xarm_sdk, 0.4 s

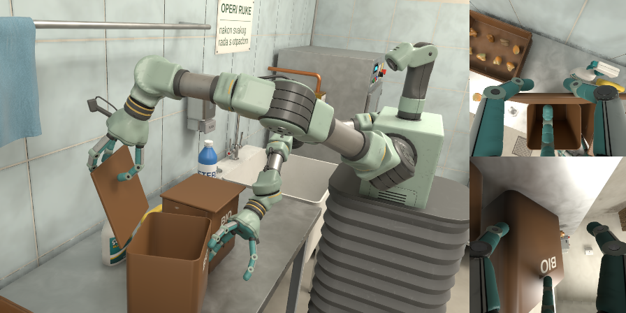R 386 395 116, 15 82 -55, -75 46 48, 136, tips 0 -76 147, 66 38 147, -66 38 147. L 609 567 374, 42 15 -90, 72 -65 23, 54, tips 0 37 145, 29 -17 145, -29 -17 145. Camera 21 1199 722, 38 -86 -34, -90 -43 8
right.set_servo_cartesian([386.5, 395.3, 115.7, 138.5, 43.2, -152.7])
right.set_gripper_position(813)
right.move_thumb(0.0, -75.8, 146.6)
right.move_index(66.2, 37.7, 147.0)
right.move_middle(-65.7, 37.9, 146.7)
left.set_servo_cartesian([609.1, 567.0, 374.4, 165.9, -22.4, 53.5])
left.set_gripper_position(320)
left.move_thumb(0.0, 37.0, 145.5)
left.move_index(29.2, -16.8, 145.0)
left.move_middle(-29.2, -16.8, 145.0)

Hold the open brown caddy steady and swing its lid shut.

right.set_servo_cartesian([387.2, 396.5, 115.0, 138.4, 43.1, -152.8])
right.move_thumb(0.0, -75.6, 147.1)
right.move_index(66.1, 37.6, 147.1)
right.move_middle(-67.7, 36.7, 146.6)
left.set_servo_cartesian([542.7, 542.3, 387.8, 165.4, -22.8, 53.7])
left.set_gripper_position(343)
left.move_thumb(0.0, 37.0, 146.5)
left.move_index(31.8, -17.8, 146.8)
left.move_middle(-31.7, -17.9, 146.8)
